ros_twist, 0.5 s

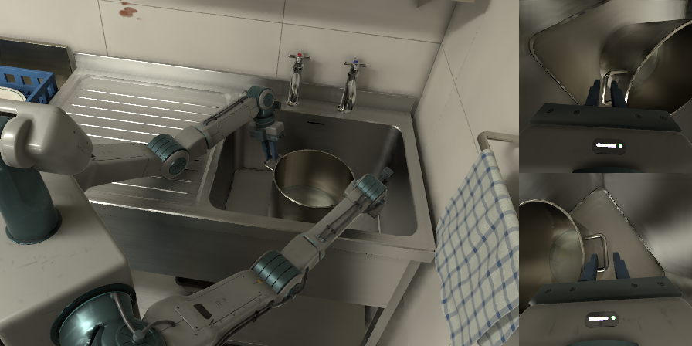R 882 -51 196, 44 31 -84, 28 -94 -20, 28. L 807 280 187, 6 -32 -94, 29 -90 33, 19. Camera 22 -548 1197, 48 54 -69, 79 -61 7

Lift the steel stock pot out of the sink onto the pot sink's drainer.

right_twist: {linear: {x: 0.012, y: 0.014, z: -0.044}, angular: {x: 0.25, y: 0.01, z: -0.01}}
right_gripper: {position: 0.028}
left_twist: {linear: {x: 0.004, y: -0.016, z: -0.033}, angular: {x: -0.38, y: -0.06, z: 0.00}}
left_gripper: {position: 0.028}
